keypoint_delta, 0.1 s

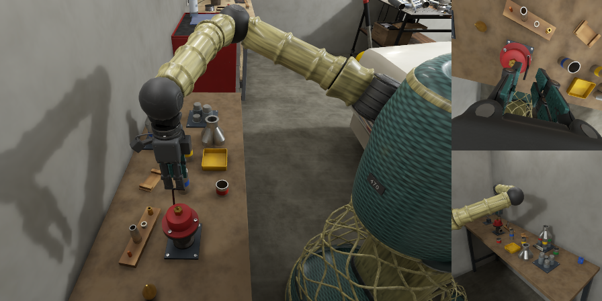R -133 494 477, -1 100 0, 3 0 100, 30. Camera 735, 0 64 76, 100 0 0

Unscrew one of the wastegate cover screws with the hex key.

R502505499497500501496500501
